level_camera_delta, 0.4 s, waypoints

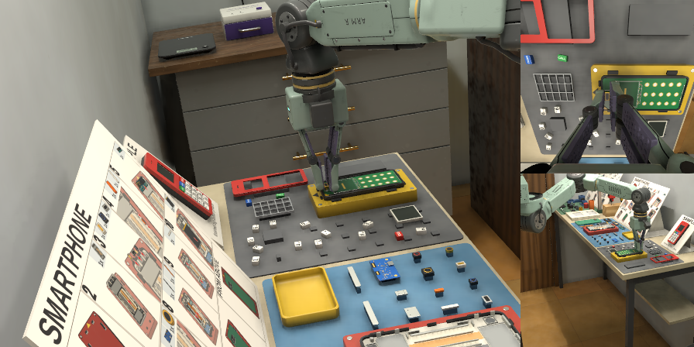R 39 450 999, 0 100 0, 99 0 11, 7. Base. Camera 1259, -6 39 92, 99 14 0

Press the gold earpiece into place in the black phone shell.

R500500500500499500503 B500500500
